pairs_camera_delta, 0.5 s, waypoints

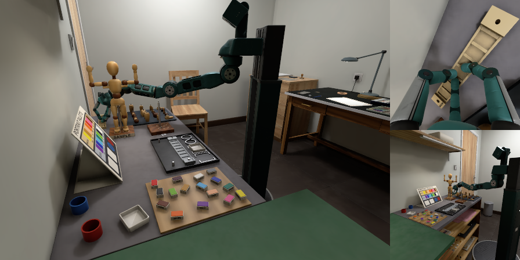R -556 -67 1238, -41 89 17, 82 29 49, 17, tips 0 -4 145, 20 12 152, -20 12 152. Base. Camera 1215, -1 -93 -37

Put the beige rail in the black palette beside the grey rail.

position x=-1 y=-31 z=-12 grip=-15 thumb thumb_x=+0 thumb_y=+0 thumb_z=+0 index index_x=-23 index_y=-13 index_z=-13 middle middle_x=+21 middle_y=-12 middle_z=-12 | base forward=+0 left=+0 turn_left=+0.0
